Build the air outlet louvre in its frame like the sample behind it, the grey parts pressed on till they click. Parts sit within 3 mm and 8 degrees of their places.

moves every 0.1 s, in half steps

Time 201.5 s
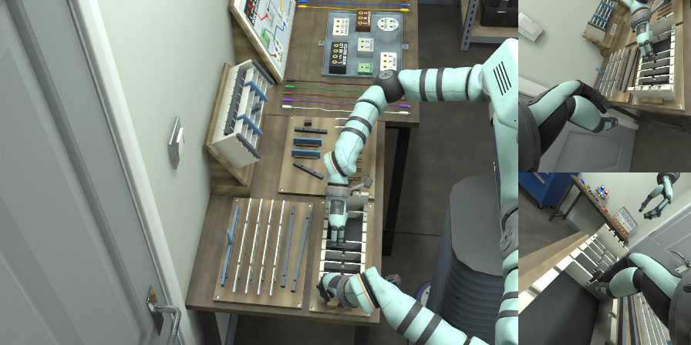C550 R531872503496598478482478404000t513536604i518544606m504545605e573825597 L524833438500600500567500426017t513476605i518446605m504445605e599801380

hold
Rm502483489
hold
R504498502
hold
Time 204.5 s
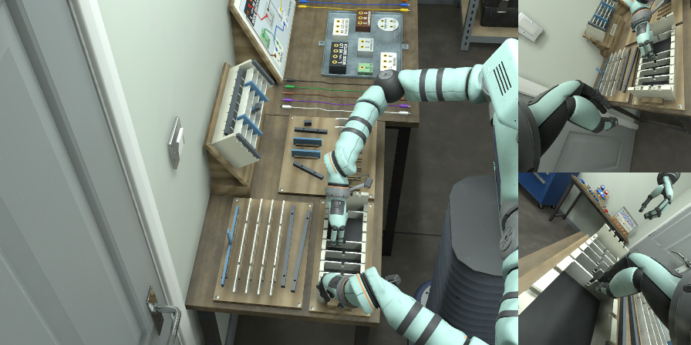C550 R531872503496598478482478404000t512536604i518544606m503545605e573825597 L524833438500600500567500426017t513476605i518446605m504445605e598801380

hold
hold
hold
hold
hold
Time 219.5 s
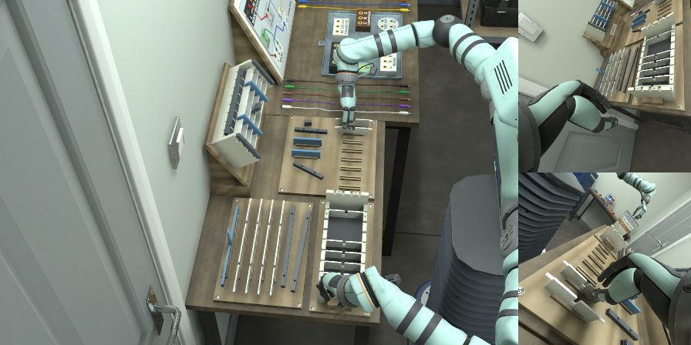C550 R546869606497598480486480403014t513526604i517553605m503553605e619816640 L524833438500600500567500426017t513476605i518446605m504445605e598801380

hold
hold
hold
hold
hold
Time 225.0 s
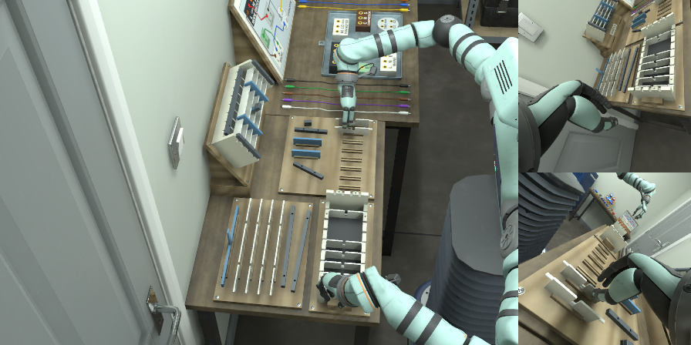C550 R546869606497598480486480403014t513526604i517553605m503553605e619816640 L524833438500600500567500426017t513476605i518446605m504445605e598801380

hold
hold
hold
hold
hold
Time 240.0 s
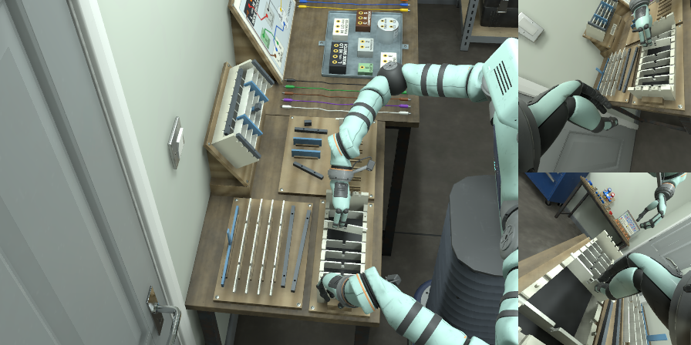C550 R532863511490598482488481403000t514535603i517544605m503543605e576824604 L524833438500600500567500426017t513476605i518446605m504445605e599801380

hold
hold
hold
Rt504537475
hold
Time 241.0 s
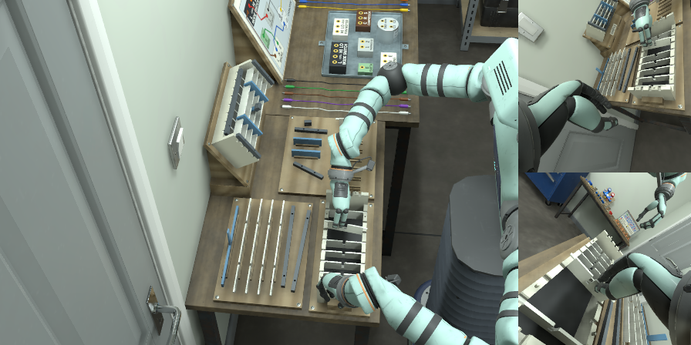C550 R532863511490598482488481403000t513535604i517544605m503543605e576824604 L524833438500600500567500426017t513476605i518446605m504445605e599801380

hold
hold
R501498503502494501500
R499498502504488500500
R500498500504488500500
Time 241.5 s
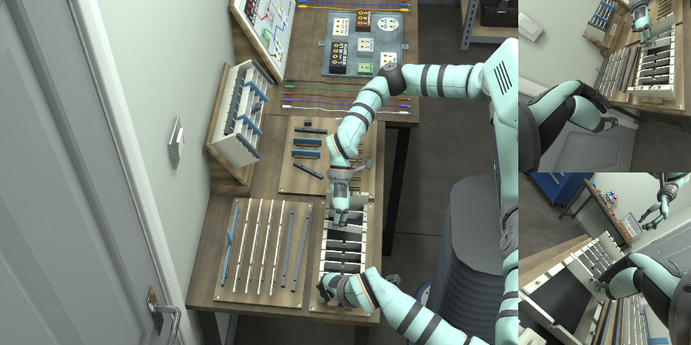C550 R532864511491598483493482402000t513535604i517544605m503543605e576824602 L524833438500600500567500426017t513476605i518446605m504445605e599801380

R500498500503488499500
R501498503
R501502503502498501500
R504504502
R504504500
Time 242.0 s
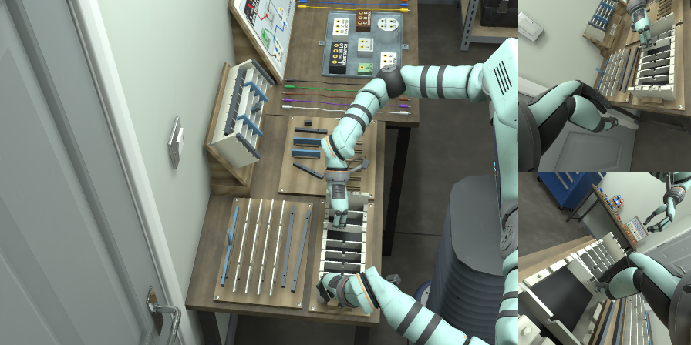C550 R532865511492598484498484401000t513535604i517544605m503543605e575824601 L524833438500600500567500426017t513476605i518446605m504445605e599801380

R504504500
R506504501
R504506502498500495500
R499510502497500489500
R498516504498500490500
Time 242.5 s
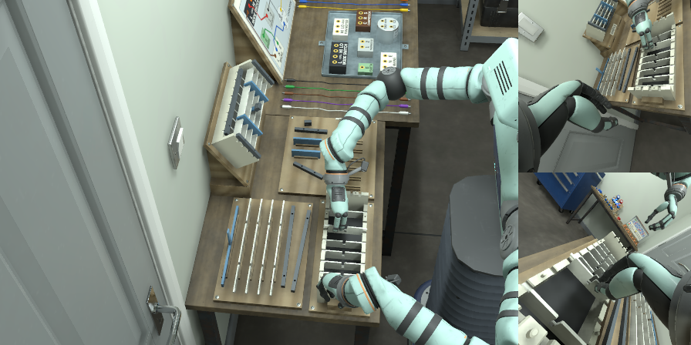C550 R532867511496599483497483401000t513535604i517544605m503543605e575826600 L524833438500600500567500426017t513476605i518446605m504445605e599801380

R501520503499500493500
R502518501
R502512501
hold
hold
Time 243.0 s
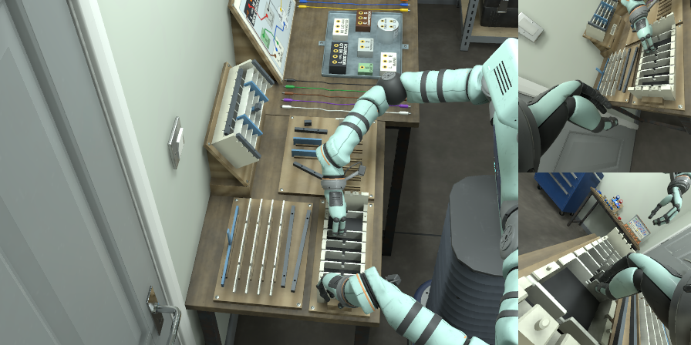C550 R532872511499599483497483401000t513535604i517544605m503543605e576829599 L524833438500600500567500426017t513476605i518446605m504445605e599801380

R501498503
hold
hold
hold
hold
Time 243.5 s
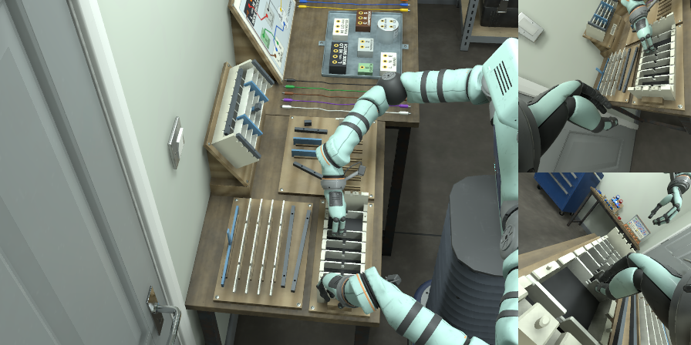C550 R532872511499599483497483401000t513535604i517544605m503543605e576829599 L524833438500600500567500426017t513476605i518446605m504445605e599801380

hold
hold
hold
hold
hold
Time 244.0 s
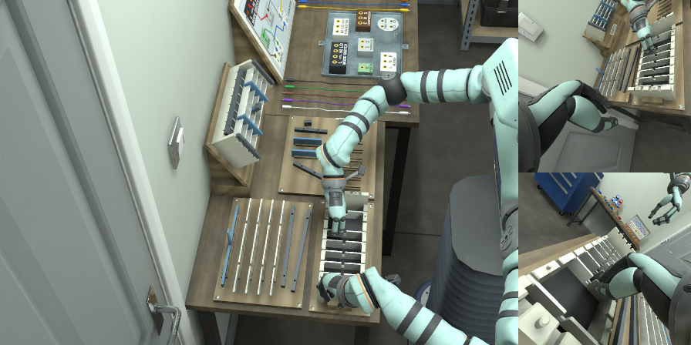C550 R532872511499599483497483401000t513535604i517544605m503543605e576829599 L524833438500600500567500426017t513476605i518446605m504445605e598801380

hold
hold
hold
hold
hold
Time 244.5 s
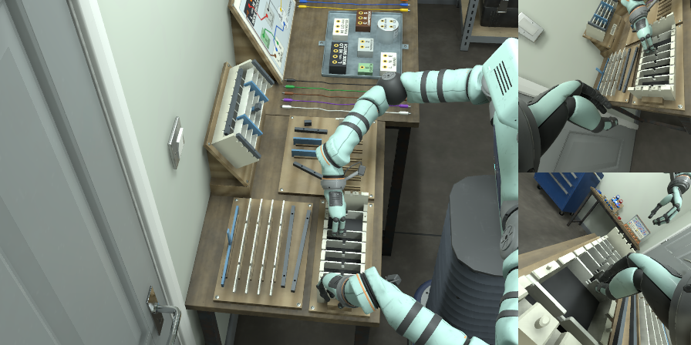C550 R532872511499599483497483401000t513535604i517544605m503543605e576829599 L524833438500600500567500426017t513476605i518446605m504445605e599801380

hold
hold
hold
Rt503537475
hold
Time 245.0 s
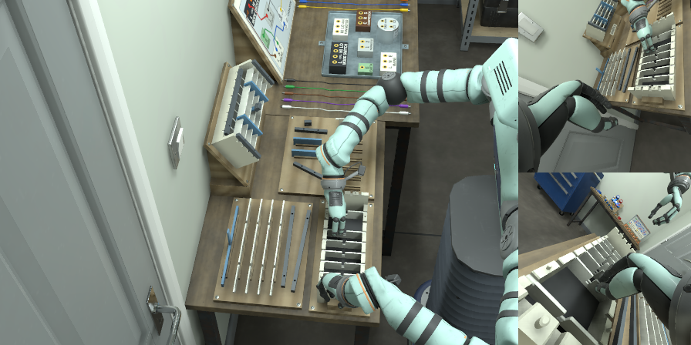C550 R532872511499599483497483401000t513535604i517544605m503543605e576829599 L524833438500600500567500426017t513476605i518446605m504445605e599801380

hold
hold
hold
hold
hold
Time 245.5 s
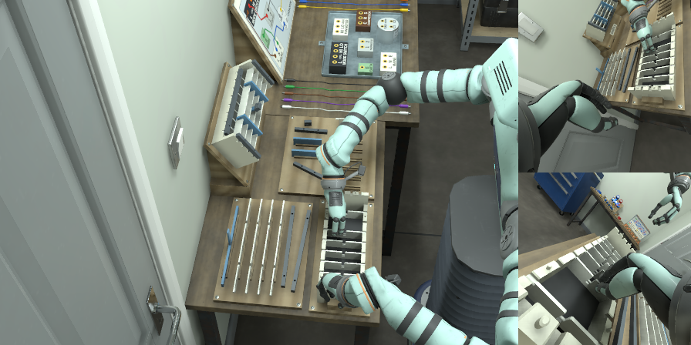C550 R532872511499599483497483401000t513535604i517544605m503543605e576829599 L524833438500600500567500426017t513476605i518446605m504445605e599801380

hold
hold
hold
hold
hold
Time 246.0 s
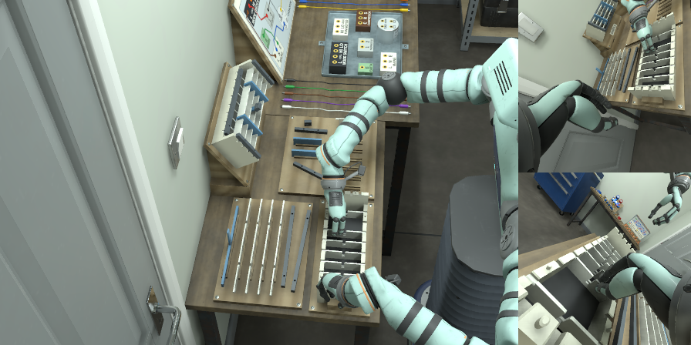C550 R532872511499599483497483401000t513535604i517544605m503543605e576829599 L524833438500600500567500426017t513476605i518446605m504445605e599801380

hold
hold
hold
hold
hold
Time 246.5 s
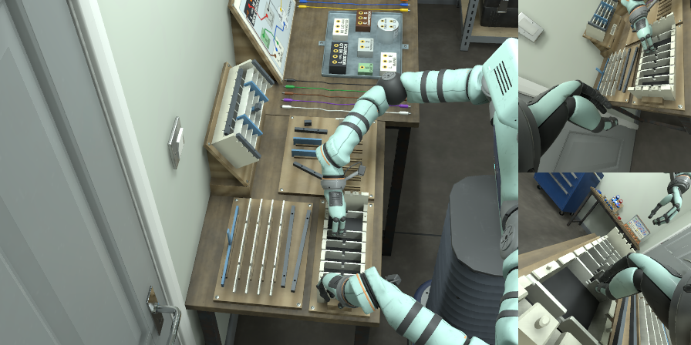C550 R532872511499599483497483401000t513535604i517544605m503543605e576829599 L524833438500600500567500426017t513476605i518446605m504445605e599801380

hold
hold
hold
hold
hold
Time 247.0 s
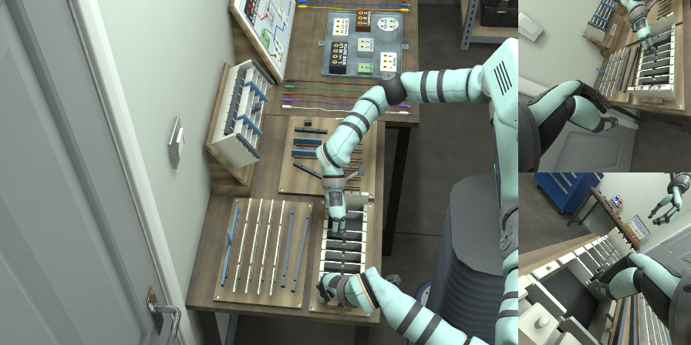C550 R532872511499599483497483401000t513535604i517544605m503543605e576829599 L524833438500600500567500426017t513476605i518446605m504445605e599801380

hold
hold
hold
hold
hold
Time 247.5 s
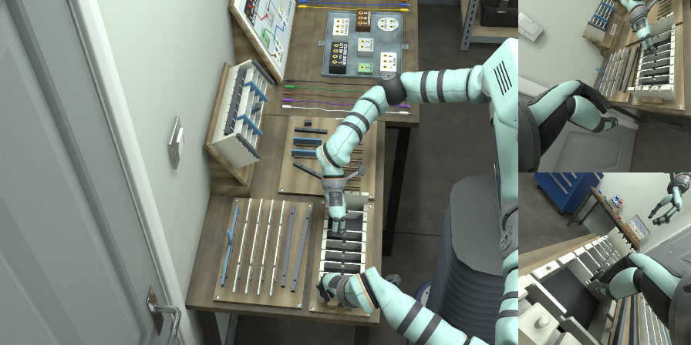C550 R532872511499599483497483401000t513535604i517544605m503543605e576829599 L524833438500600500567500426017t513476605i518446605m504445605e599801380

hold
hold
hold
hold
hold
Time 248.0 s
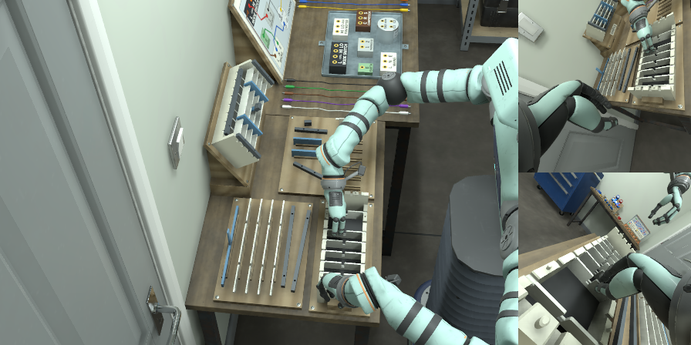C550 R532872511499599483497483401000t513535604i517544605m503543605e576829599 L524833438500600500567500426017t513476605i518446605m504445605e599801380

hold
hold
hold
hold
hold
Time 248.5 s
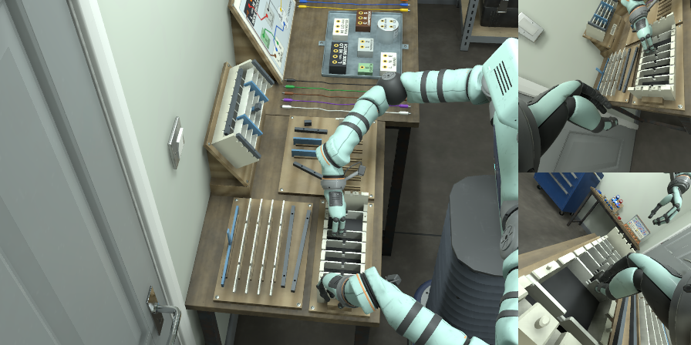C550 R532872511499599483497483401000t513535604i517544605m503543605e576829599 L524833438500600500567500426017t513476605i518446605m504445605e599801380

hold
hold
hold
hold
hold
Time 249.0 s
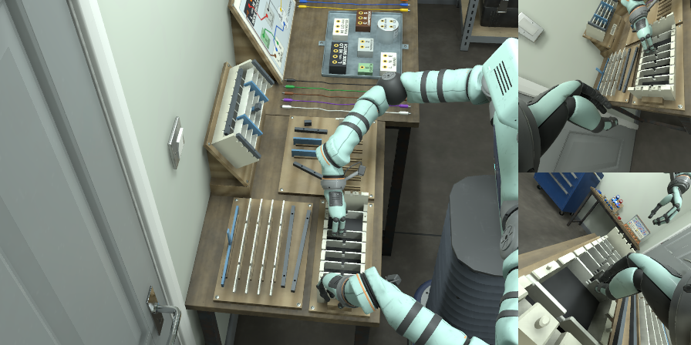C550 R532872511499599483497483401000t513535604i517544605m503543605e576829599 L524833438500600500567500426017t513476605i518446605m504445605e599801380

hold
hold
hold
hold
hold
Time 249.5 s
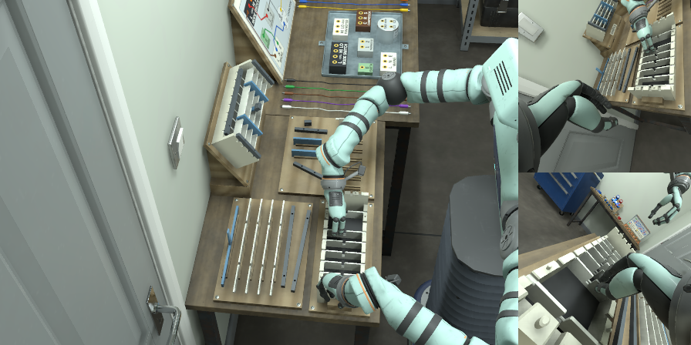C550 R532872511499599483497483401000t513535604i517544605m503543605e576829599 L524833438500600500567500426017t513476605i518446605m504445605e599801380

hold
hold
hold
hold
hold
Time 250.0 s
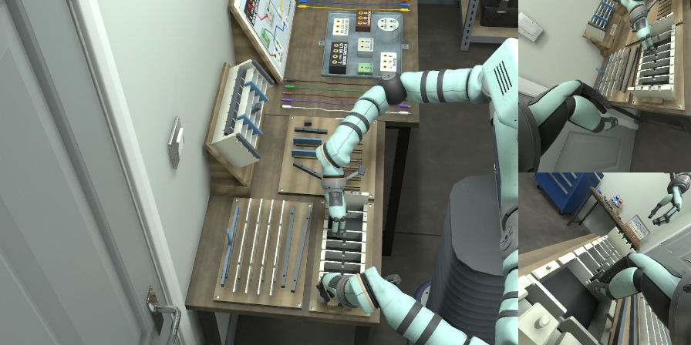C550 R532872511499599483497483401000t513535604i517544605m503543605e576829599 L524833438500600500567500426017t513476605i518446605m504445605e599801380

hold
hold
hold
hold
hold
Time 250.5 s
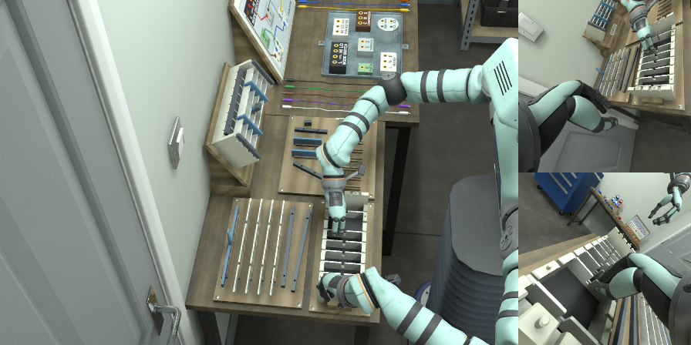C550 R532872511499599483497483401000t513535604i517544605m503543605e576829599 L524833438500600500567500426017t513476605i518446605m504445605e599801380

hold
Rt503536475i498472481
hold
hold
hold
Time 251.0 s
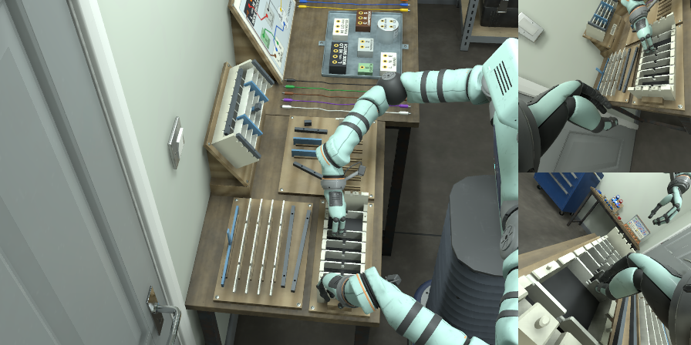C550 R532872511499599483497483401000t513535604i517544605m503543605e576829599 L524833438500600500567500426017t513476605i518446605m504445605e599801380

hold
hold
hold
hold
hold
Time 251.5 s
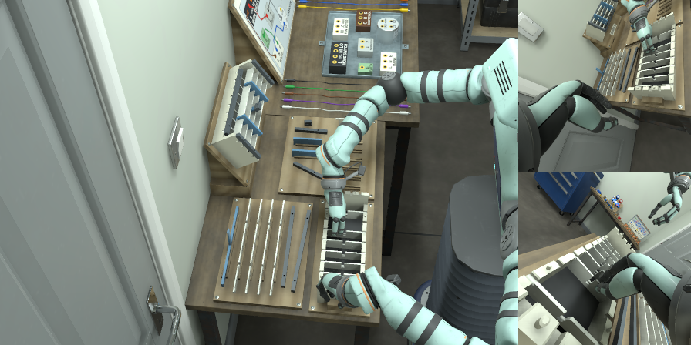C550 R532872511499599483497483401000t513535604i517544605m503543605e576829599 L524833438500600500567500426017t513476605i518446605m504445605e599801380

hold
Rt501522489i499483491m501491495
Rt500502499i500498499m500499499
Rt500499500i500501500m500501500
Rt500499500i500502500m501502500
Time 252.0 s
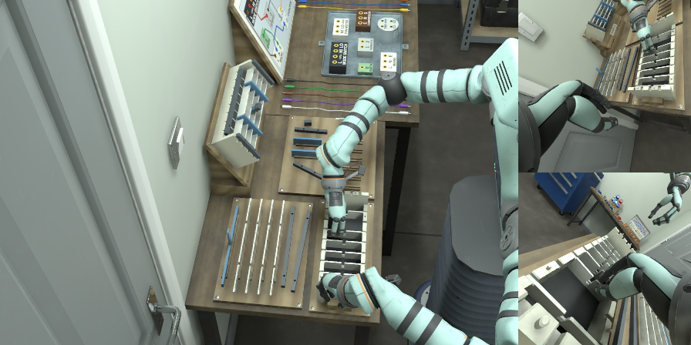C550 R532872511499599483497483401000t513533604i517546605m502544605e576829599 L524833437500600500567500426017t513476605i518446605m504445605e599801380

Rt500499500i500502500m501502500
Rt500498500i500502500m500502500
Rt500493500i500507500m500508500
Ri500506500m501507500
Ri500504500m501505500
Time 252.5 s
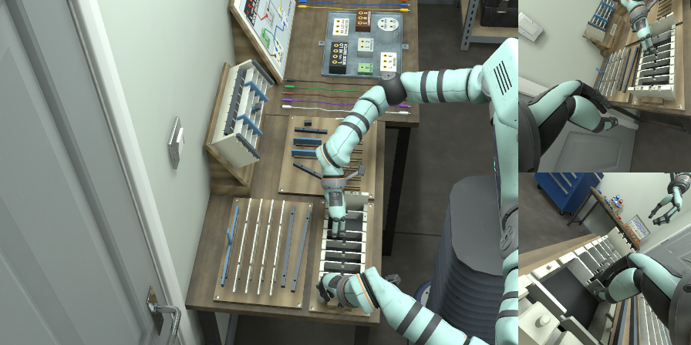C550 R532872511499599483497483401011t513528604i517552605m502551605e576829599 L524833438500600500567500426017t513476605i518446605m504445605e599801380

hold
R504492502
R504484502
R502472501
R502458501
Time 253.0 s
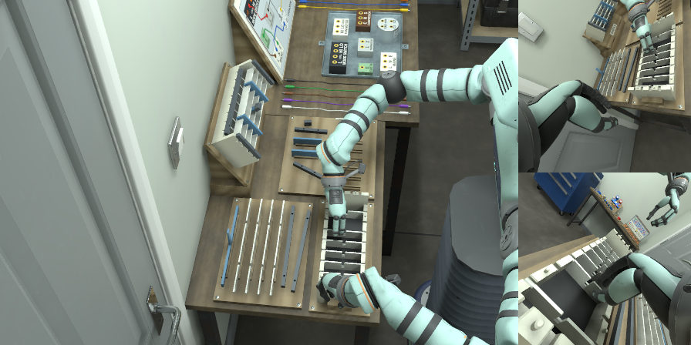C550 R532869511499599483497483401014t513526604i517553605m503553605e575827599 L524833438500600500567500426017t513476605i518446605m504445605e599801380

R504440509
R507422526
R509424552500502500500
R514454582
R517480599498502499500
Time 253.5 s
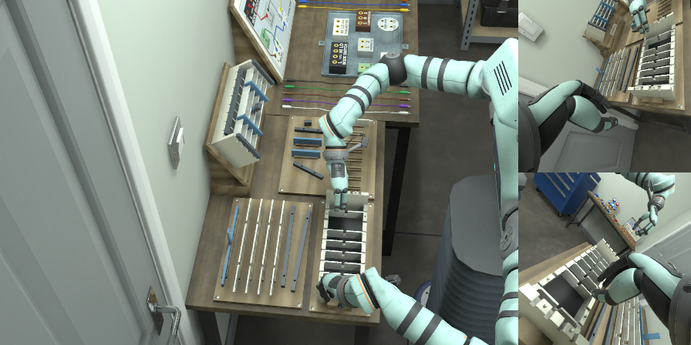C550 R534853522498599483496483401014t513526604i517553605m503553605e578818610 L524833437500600501567500426017t513476605i518446605m504445605e599801380

R517494606498504499500e551492571
R518498608
R517498606500502500500
R517498606500504500500
R518500608
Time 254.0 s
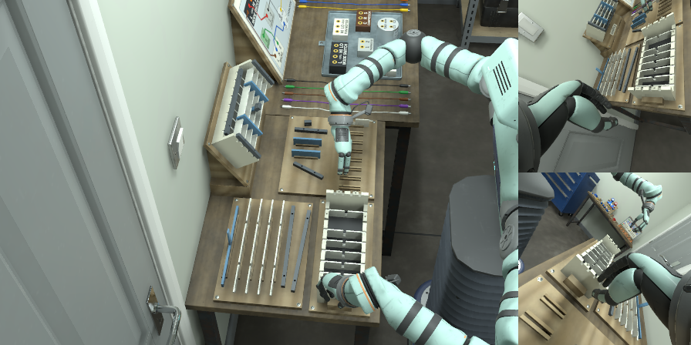C550 R538852548497598482493482402014t513526604i517553605m503553605e595816628 L524833438500600500567500426017t513476605i518446605m504445605e599801380

R516500608499502497500
R516500608499502497500
R516500608500504500500
R517498606500504500500e553480528
R517498606e545480521
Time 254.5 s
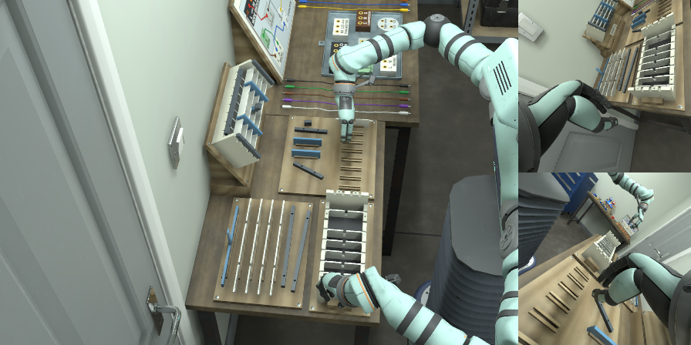C550 R543852580497598481489481402014t513526604i517553605m503553605e611811638 L524833438500600500567500426017t513476605i518446605m504445605e598801380

R516500608500502500500e536478517
R517502606500504500500e536484514
R516504605e527492509
R515520593501502498500e516510504
R512552572e505542498
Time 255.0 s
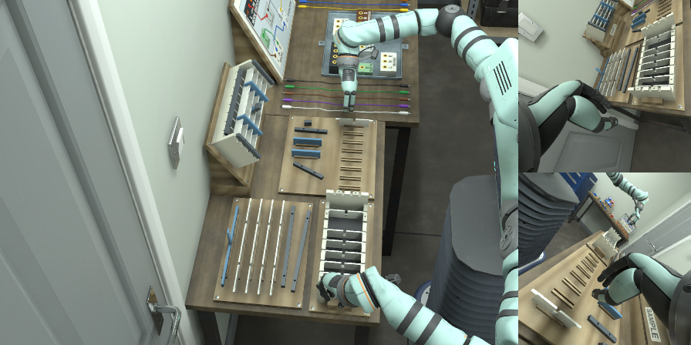C550 R547854608497598481487480403014t513526604i517553605m503553605e621809642 L524833438500600500567500426017t513476605i518446605m504445605e598801380

R508572545500502500500e501560494
R505568521e497552492
R503544504
R503518499
hold
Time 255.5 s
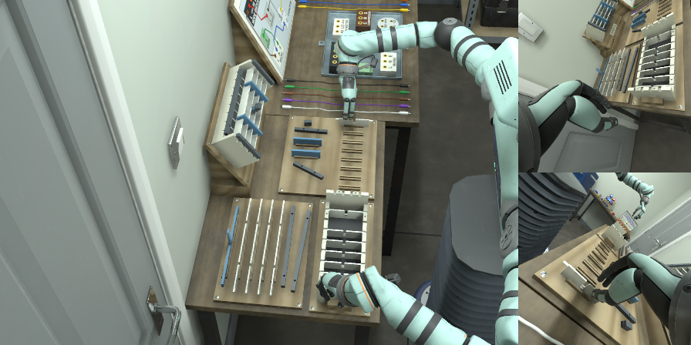C550 R548869614497598480486480403014t513526604i517553605m503553605e621819640 L524833438500600500567500426017t513476605i518446605m504445605e598801380

hold
hold
hold
R501496498
R500496496
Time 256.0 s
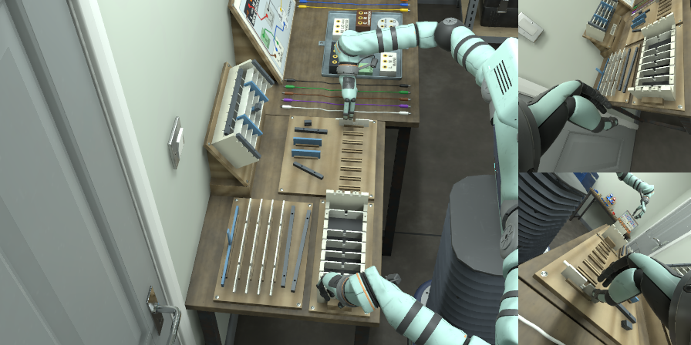C550 R548869614497598481486480403014t513526604i517553605m503553605e621819640 L524833438500600500567500426017t513476605i518446605m504445605e598801380

hold
hold
hold
hold
hold
